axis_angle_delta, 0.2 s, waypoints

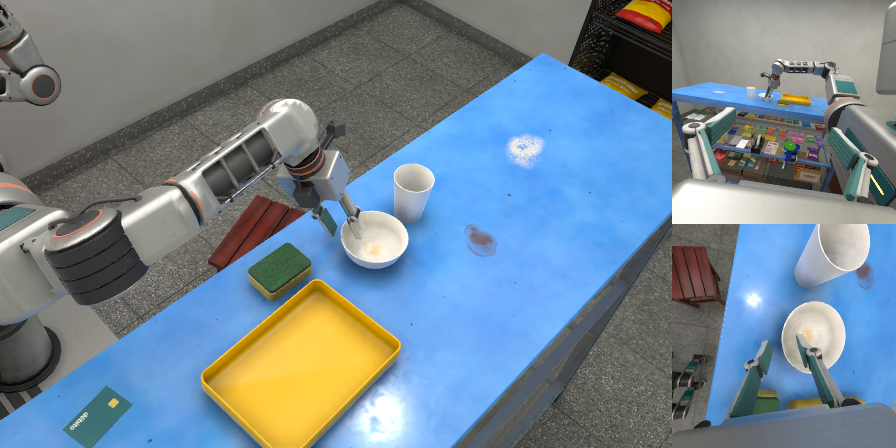R 529 -607 45, 32 -22 -92, 38 -86 33, 44. L 326 96 236, 12 -99 -7, -99 -11 -10, 144. Camera -57 -1118 933, 49 44 -75, 71 -70 5

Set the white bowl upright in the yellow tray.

right position: 0.1 0.0 -0.2; rotation: 0.00 0.01 1.00 0.3; gripper: 0.1
left position: 0.0 0.0 0.0
